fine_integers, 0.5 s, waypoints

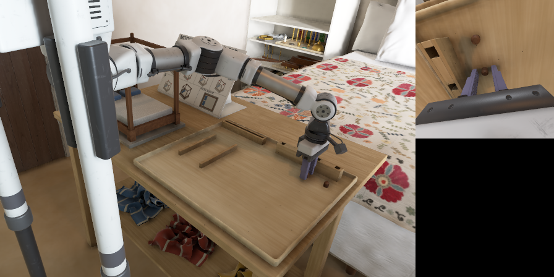R 677 -418 21, 0 0 -100, -96 27 0, 30. Base. Camera -175 -510 571, 77 40 -49, 49 -87 5
67724,-41786,2109,-18986,24963,17,3000,0,0,0

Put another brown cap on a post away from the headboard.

67700,-41807,2095,-18987,24960,13,700,5,0,0
